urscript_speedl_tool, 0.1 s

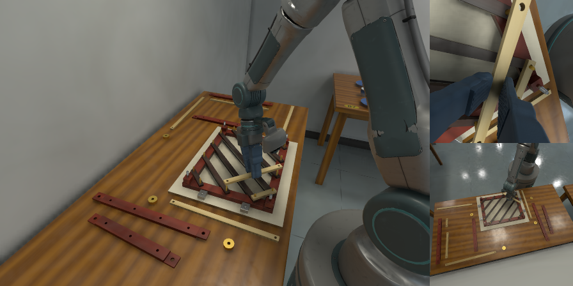R 136 495 567, 14 94 -32, 38 -35 -86, 14. Base. Camera 576, 1 56 83, 100 -2 0

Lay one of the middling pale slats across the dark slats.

speedl(in_tool([-0.002, -0.007, 0.020, 0.00, 0.03, 0.05]), a=5)
rq_move(231)
set_base([0.000, 0.000, 0.00])
